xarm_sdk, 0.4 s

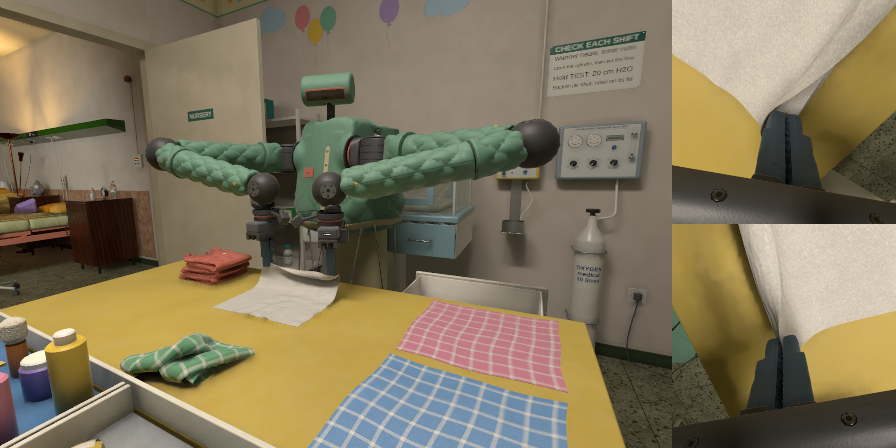R 570 194 887, 0 0 -100, 98 18 0, 2. L 532 403 887, 1 0 -100, -84 -55 0, 2. Base. Camera 1159 957 1143, -75 -64 -16, -65 76 -2
right.set_servo_cartesian([569.8, 193.9, 887.3, 179.9, 0.1, 100.2])
right.set_gripper_position(16)
left.set_servo_cartesian([532.0, 402.7, 886.8, -179.8, -0.2, -56.7])
left.set_gripper_position(12)
base.move(0.0, 0.0, 0.0)

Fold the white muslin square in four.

right.set_servo_cartesian([599.1, 199.5, 899.4, 180.1, -0.1, 100.4])
right.set_gripper_position(0)
left.set_servo_cartesian([559.6, 408.0, 899.2, -179.8, -0.2, -56.8])
left.set_gripper_position(0)
